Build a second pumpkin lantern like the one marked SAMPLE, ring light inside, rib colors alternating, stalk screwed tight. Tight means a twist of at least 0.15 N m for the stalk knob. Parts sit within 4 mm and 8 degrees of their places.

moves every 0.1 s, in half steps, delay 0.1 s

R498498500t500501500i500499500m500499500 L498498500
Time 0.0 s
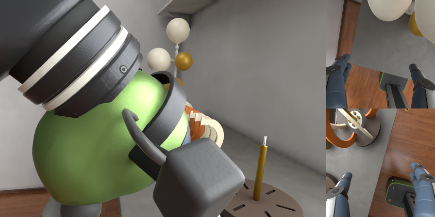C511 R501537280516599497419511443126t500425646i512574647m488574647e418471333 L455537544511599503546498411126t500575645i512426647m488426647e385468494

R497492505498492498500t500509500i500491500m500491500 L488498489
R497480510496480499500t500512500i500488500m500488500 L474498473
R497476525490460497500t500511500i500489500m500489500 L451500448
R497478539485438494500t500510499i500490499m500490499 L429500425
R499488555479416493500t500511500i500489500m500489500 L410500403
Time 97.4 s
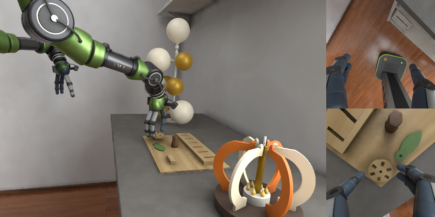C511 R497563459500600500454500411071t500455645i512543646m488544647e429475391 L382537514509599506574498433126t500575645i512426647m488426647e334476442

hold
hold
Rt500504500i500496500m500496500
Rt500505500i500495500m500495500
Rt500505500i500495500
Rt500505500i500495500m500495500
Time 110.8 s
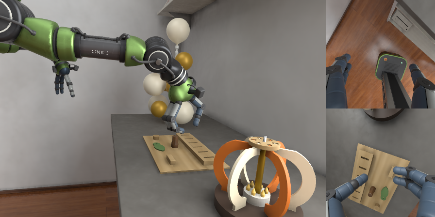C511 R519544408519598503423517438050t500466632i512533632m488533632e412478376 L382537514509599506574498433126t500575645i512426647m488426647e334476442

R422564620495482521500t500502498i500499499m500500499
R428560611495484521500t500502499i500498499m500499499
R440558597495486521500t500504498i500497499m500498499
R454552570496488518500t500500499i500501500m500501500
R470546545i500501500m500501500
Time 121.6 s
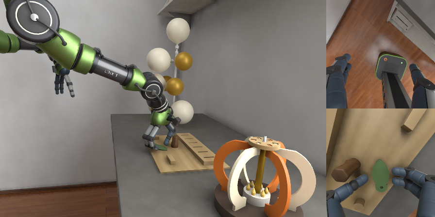C511 R501571437499600499435498424046t500467630i512530630m488529630e424477383 L382537514509599506574498433126t500575645i512426647m488426647e334476442

hold
R498502498500500500500t500503499i500499500
R497502497503502497500t500501500m500499500
R495504497507502495500t500503499i500497500m500497500
R495502497505502495500t500503499i500496500m500496500
hold
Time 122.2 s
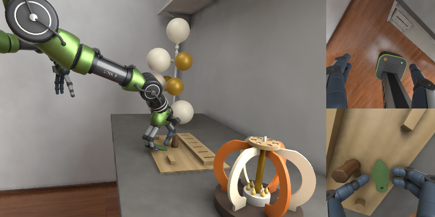C511 R501571437500600500434500425042t500469630i512529630m488529630e423477383 L382537514509599506574498433126t500575645i512426647m488426647e334476442

R498500500t500503499i500497500m500497500
Rt500503499i500497499m500497499
hold
R500498500t500502500i500497500m500498500
R500494500t500502500i500498500m500498500
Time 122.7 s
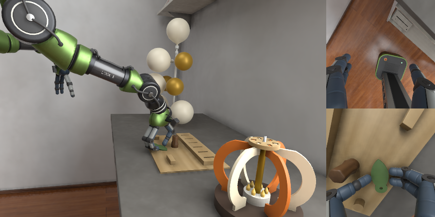C511 R501572436501600501434502425032t500474628i512524630m488524629e422477382 L382537514509599506574498433126t500575645i512426647m488426647e334476442

R500490500t500501501i500498501m500498501
R498484498t500503501i500496501m500496501
R498480498t500503501i500496501m500496501
R498476498t500504501i500495501m500496501
R498472500t500504501i500495500m500495500
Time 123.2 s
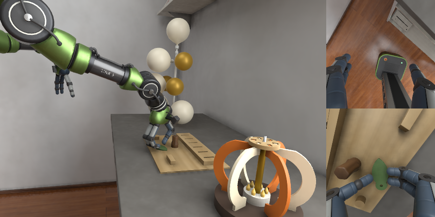C511 R501569436502600501434502425024t500478629i512519631m488519631e421477382 L382537514509599506574498433126t500575645i512426647m488426647e334476442

R498472500t500505500i500495500m500495500
R498472500t500505500i500494500m500495500
Rt500505500i500495500m500495500
Rt500505500i500495500m500495500
Rt500505500i500494500m500495500
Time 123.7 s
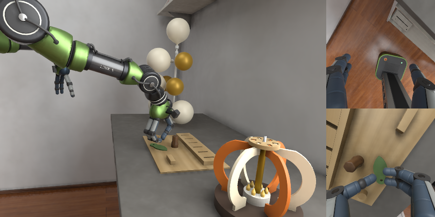C511 R501564436502600501434502425010t500485630i512512631m488512631e420477381 L382537514509599506574498433126t500575645i512426647m488426647e334476442

Rt500505500i500495500m500495500
Rt500505500i500494500m500495500
Rt500505500m500495500
Rt500492500i500511500m500510500
Rt500483500i500521500m500516500
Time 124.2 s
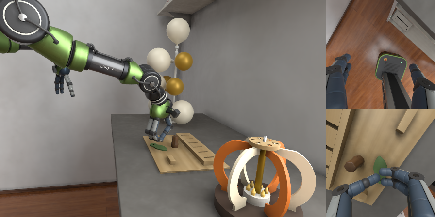C511 R501564436502600501434502425000t500491629i512505631m488506631e420477381 L382537514509599506574498433126t500575645i512426647m488426647e334476442

Rt500481500i500519500m500521500
Rt500486500i500515500m500515500
hold
hold
hold
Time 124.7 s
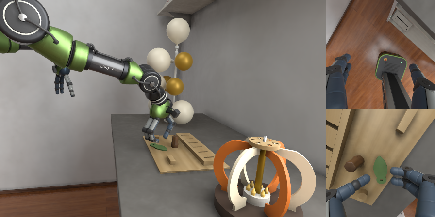C511 R501564436502600501434502425040t500470630i512528631m488528631e420477381 L382537514509599506574498433126t500575645i512426647m488426647e334476442

hold
R498506498502502498500
R498520498
R498532498
R500534500
R500528500
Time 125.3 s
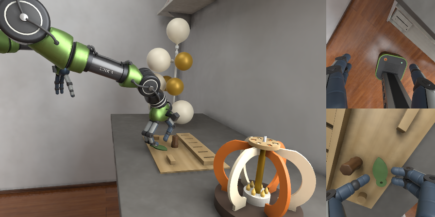C511 R501568436502600502433503426041t500470630i512529631m488529631e421477381 L382537514509599506574498433126t500575645i512426647m488426647e334476442

R498520500
R498514500
R498506500
hold
hold
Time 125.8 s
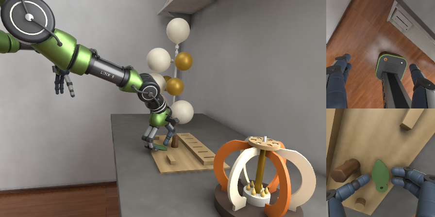C511 R501571436502600502433503426041t500470630i512528631m488528631e422477382 L382537514509599506574498433126t500575645i512426647m488426647e334476442

Rt500505500i500495500m500495500
hold
Rt500505500i500495500m500495500
Rt500505500i500495500m500495500
Rt500505500i500495500m500495500
Rt500505500i500495500m500495500
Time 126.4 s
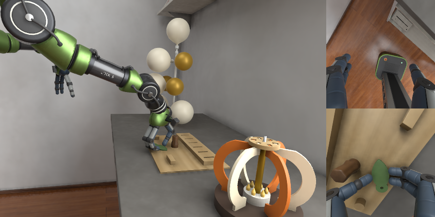C511 R501571437502600502433503426029t500476630i512522631m488522631e422477382 L382537514509599506574498433126t500575645i512426647m488426647e334476442

Rt500501500i500498500m500498500
Rt500502499i500499499m500499499
Rt500503498i500498498m500498498
hold
Rt500503499i500497499m500497499
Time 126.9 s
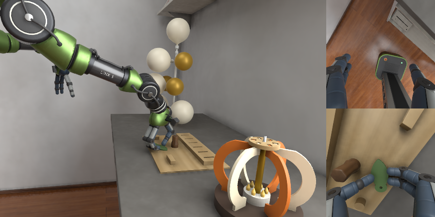C511 R501571437502600502433503426024t500479629i512520630m488520630e422477382 L382537514509599506574498433126t500575645i512426647m488426647e334476442

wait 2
R498498498
R498496498
R498494498
R498490500
R498486500
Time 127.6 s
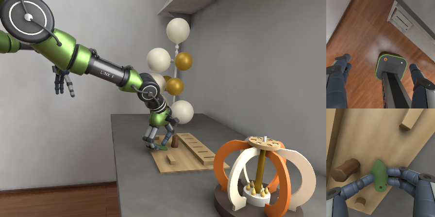C511 R501571436502600502433503426024t500479629i512520630m488520630e422477382 L382537514509599506574498433126t500575645i512426647m488426647e334476442

R498484500
hold
hold
hold
hold
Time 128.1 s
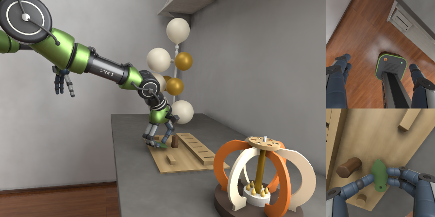C511 R501569436502600502433503426024t500479629i512520630m488520630e421477381 L382537514509599506574498433126t500575645i512426647m488426647e334476442

R500476498
R501454494
R514434472501506494500
R530426447505514489500
R547424416506520483500
R562424395506524481500
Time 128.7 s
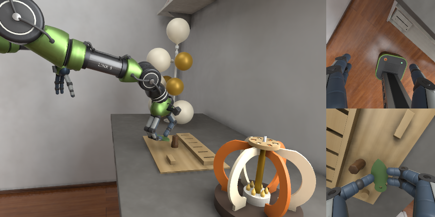C511 R503560433505600503431505428024t500479629i512520630m488520630e417478379 L382537514509599506574498433126t500575645i512426647m488426647e334476442

R569428382505528479500
R574428379504530480500
R576430379504530482500
R576432377503530486500
R577434376502530490500
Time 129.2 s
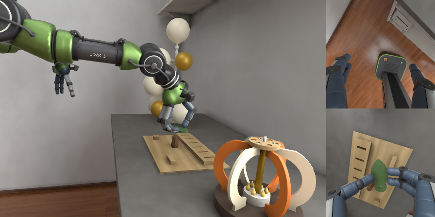C511 R518545411519598505420518442024t500479629i512520630m488520630e411478375 L382537514509599506574498433126t500575645i512426647m488426647e334476442

R577434376503530495500
R578434376502528498500
R580434376502528502500
R582436377501526506500
R583440375502526511500
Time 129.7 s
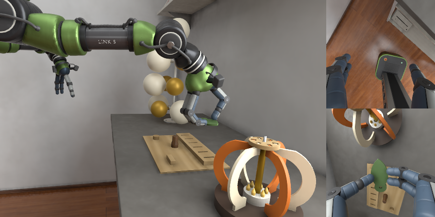C511 R534532386523597504411522460024t500479629i512520630m488520630e419478375 L382537514509599506574498433126t500575645i512426647m488426647e334476442

R582450371501526515500
R578464370502528519500
R568486376502526521500
R557508390501522523500
R538526418500516518500
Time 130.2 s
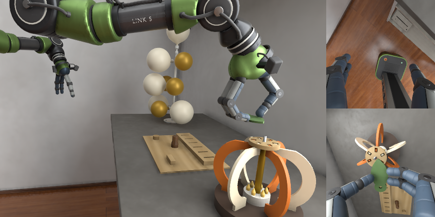C511 R552524358511599502403511480024t500479629i512520630m488520630e446471368 L382537514509599506574498433126t500575645i512426647m488426647e334476442

R521532449499510512500
R506526475
hold
hold
hold
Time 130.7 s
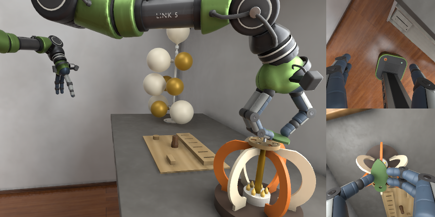C511 R556529349504600502401504485024t500479629i512520630m488520630e452468365 L382536514509599506574498433126t500575645i512426647m488426647e334476442

hold
hold
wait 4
R496498501498500498500
R495500503499500496500
R495502503t500504498
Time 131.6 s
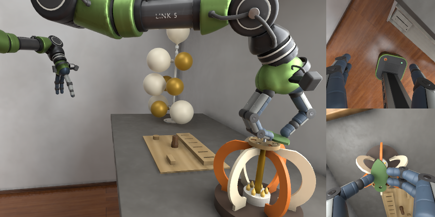C511 R556529349505600501401505485024t500479629i512520630m488520630e451468366 L382537514509599506574498433126t500575645i512426647m488426647e334476442

R496502501
R498504502
R498504500
R498504500
R498504500
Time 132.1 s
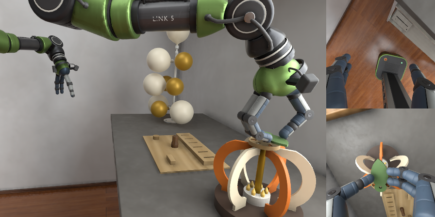C511 R556530349506600501401506485024t500479629i512520630m488520630e451468366 L382537514509599506574498433126t500575645i512426647m488426647e334476442

hold
hold
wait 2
R496500499
R496502499
R496506499
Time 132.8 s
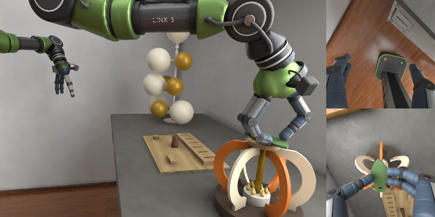C511 R556531349506600501401506485024t500479629i512520630m488520630e451468366 L382537514509599506574498433126t500575645i512426647m488426647e334476442

R498506500
R498506500
R498506500
hold
R498502502t500503499i500498500m500499500
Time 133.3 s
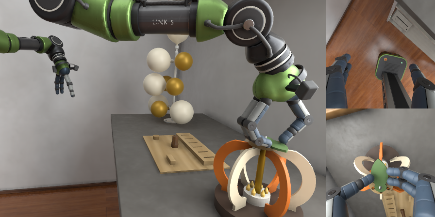C511 R556533349506600501401506485024t500479629i512520630m488520630e451468366 L382537514509599506574498433126t500575645i512426647m488426647e334476442

R498500502t500501500i500499500
Rt500499500i500501500m500501500
Rt500497500i500502500m500502500
Rt500496500i500504500m500504500
Rt500490500i500510500m500510500
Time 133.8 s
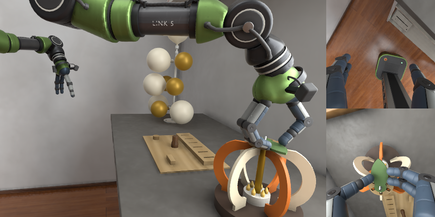C511 R556533349506600501401506485025t500478629i512521631m488520631e451468366 L382537514509599506574498433126t500575645i512426647m488426647e334476442

Rt500491500i500510500m500510500
hold
hold
hold
hold
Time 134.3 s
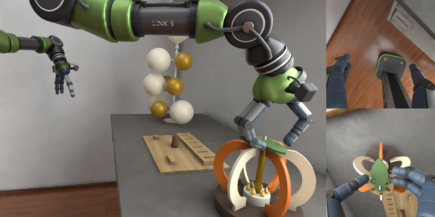C511 R556533349506600501401506485046t500468629i512531631m488531631e451468366 L382537514509599506574498433126t500575645i512426647m488426647e334476442

hold
R496476499
R496456499
R496442499
R496444501
R498460502
